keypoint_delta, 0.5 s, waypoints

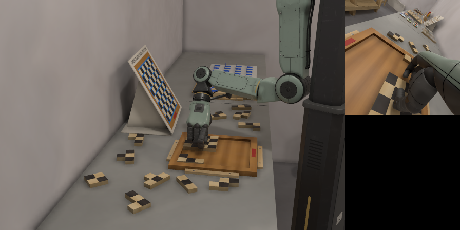R 110 639 1424, 1 100 -4, -25 -3 -97, 20, tips 22 29 129, 23 83 131, 8 53 89, -13 48 79. Base. Camera 660, 0 34 94, 100 0 0

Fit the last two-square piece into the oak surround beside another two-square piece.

R500478514501500495500500504t501500500i500500500m500500501r500501499
